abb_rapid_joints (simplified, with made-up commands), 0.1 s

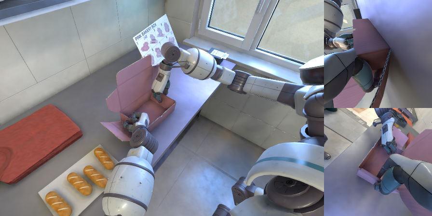R joints 93 23 -48 94 76 -97 -40, 730 -13 52, 3 -21 -98, -12 97 -21, 3, tips 22 43 152, 24 77 154, 9 55 82. L joints 73 65 -56 127 12 -35 -19, 741 217 40, 89 22 -40, -21 98 5, 0, tips 24 -45 133, 29 -64 135, 9 -56 78. Torso joints 290. Camera 237 505 738, 47 -49 -73, -69 -72 4
T_ROB_R: MoveAbsJ [92.8,23.5,-48.1,94.4,76.1,-97.2,-40.0], v10, fine, tool0;
T_ROB_R: g_MoveTo 3.1;
T_ROB_R: Set_thumb [21.9,42.6,151.8];
T_ROB_R: Set_index [23.5,77.4,153.7];
T_ROB_R: Set_middle [8.7,54.8,82.4];
T_ROB_L: MoveAbsJ [72.9,64.5,-55.8,126.9,11.8,-35.3,-19.4], v10, fine, tool0;
T_ROB_L: g_MoveTo 0.0;
T_ROB_L: Set_thumb [24.0,-45.1,132.8];
T_ROB_L: Set_index [29.1,-63.6,134.7];
T_ROB_L: Set_middle [8.8,-55.8,78.4];
Set_torso [289.5];

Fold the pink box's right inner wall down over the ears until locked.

T_ROB_R: MoveAbsJ [94.9,22.2,-51.9,93.1,72.6,-100.2,-38.7], v200, fine, tool0;
T_ROB_R: g_MoveTo 0.0;
T_ROB_R: Set_thumb [23.9,63.6,144.8];
T_ROB_R: Set_index [27.4,52.3,145.1];
T_ROB_R: Set_middle [8.7,54.8,81.6];
T_ROB_L: MoveAbsJ [69.1,63.9,-53.9,125.8,4.6,-32.3,-17.3], v200, fine, tool0;
T_ROB_L: Set_thumb [25.8,-56.1,127.6];
T_ROB_L: Set_index [30.0,-53.9,129.1];
T_ROB_L: Set_middle [8.8,-55.8,78.3];
